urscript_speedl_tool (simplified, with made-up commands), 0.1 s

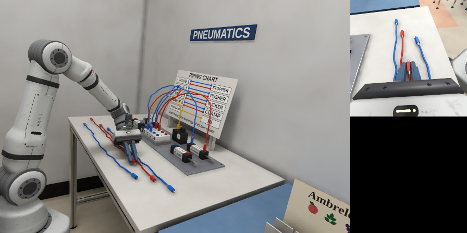R -126 395 835, 41 68 -61, -83 1 -55, 13. Base. Camera 1240, 3 24 97, 99 -11 0

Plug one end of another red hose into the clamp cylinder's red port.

speedl(in_tool([0.100, -0.005, -0.096, 0.01, -0.57, 0.61]), a=5)
rq_move(254)
set_base([0.000, 0.000, 0.00])
